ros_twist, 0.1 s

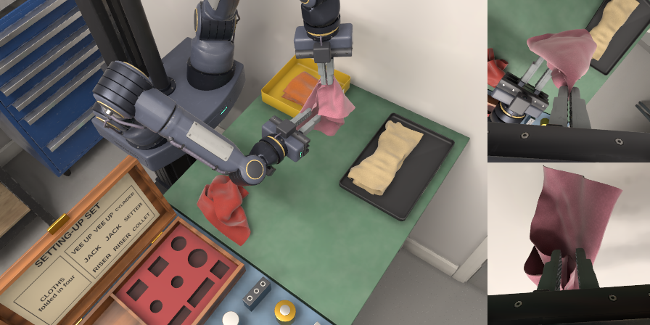R 526 33 252, 11 99 -9, -99 11 0, 18. L 551 47 386, 14 0 -99, 87 47 12, 3. Camera 889 -548 1091, -41 38 -83, 78 62 -10

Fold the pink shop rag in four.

right_twist: {linear: {x: 0.000, y: 0.000, z: 0.000}, angular: {x: 0.00, y: 0.00, z: 0.00}}
right_gripper: {position: 0.018}
left_twist: {linear: {x: 0.000, y: 0.000, z: 0.000}, angular: {x: 0.00, y: 0.00, z: 0.00}}
left_gripper: {position: 0.003}
